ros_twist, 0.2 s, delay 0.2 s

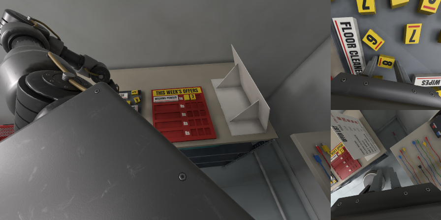R 624 -273 470, 23 19 -96, 47 -88 -6, 20. L 221 529 24, 0 0 -100, -56 83 0, 48. Base. Head 44 58. Camera 100 49 719, 38 37 -85, 70 -72 0

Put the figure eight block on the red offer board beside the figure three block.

right_twist: {linear: {x: 0.000, y: 0.000, z: 0.000}, angular: {x: 0.00, y: 0.00, z: 0.00}}
right_gripper: {position: 0.020}
left_twist: {linear: {x: 0.001, y: 0.001, z: -0.001}, angular: {x: 0.00, y: 0.00, z: 0.00}}
left_gripper: {position: 0.032}
cmd_vel: {linear: {x: 0.000, y: 0.000}, angular: {z: 0.00}}
head: {pan: 0.00, tilt: 0.00}
